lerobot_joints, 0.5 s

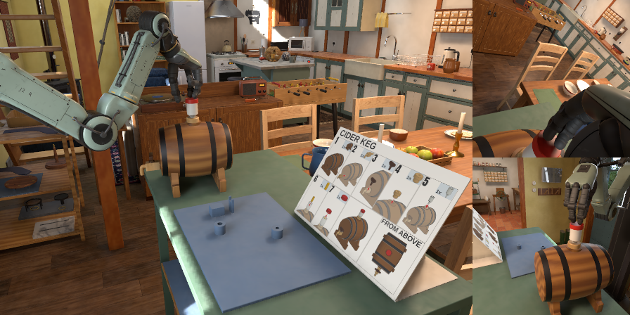R joints -17 42 106 9 -109 -8, 673 237 339, 3 2 -100, 86 52 4, 52, tips 19 21 149, 31 92 150, 9 92 150, -13 48 80. Torso joints 748. Camera 316 -917 569, 40 84 -36, 90 -43 -1
{"j1.pos": -17.3, "j2.pos": 41.7, "j3.pos": 106.1, "j4.pos": 9.2, "j5.pos": -109.2, "j6.pos": -7.7, "grip.pos": 45, "thumb_x.pos": 19.4, "thumb_y.pos": 21.0, "thumb_z.pos": 148.7, "index_x.pos": 30.6, "index_y.pos": 91.9, "index_z.pos": 150.2, "middle_x.pos": 8.7, "middle_y.pos": 91.6, "middle_z.pos": 149.6, "ring_x.pos": -13.3, "ring_y.pos": 48.3, "ring_z.pos": 79.5, "t1.pos": 748.3}

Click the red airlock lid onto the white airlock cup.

{"j1.pos": -17.3, "j2.pos": 43.1, "j3.pos": 106.0, "j4.pos": 9.2, "j5.pos": -110.9, "j6.pos": -7.6, "grip.pos": 45, "thumb_x.pos": 19.2, "thumb_y.pos": 20.3, "thumb_z.pos": 148.7, "index_x.pos": 30.0, "index_y.pos": 91.0, "index_z.pos": 149.7, "middle_x.pos": 7.9, "middle_y.pos": 91.6, "middle_z.pos": 149.9, "ring_x.pos": -13.3, "ring_y.pos": 48.3, "ring_z.pos": 79.6, "t1.pos": 748.3}
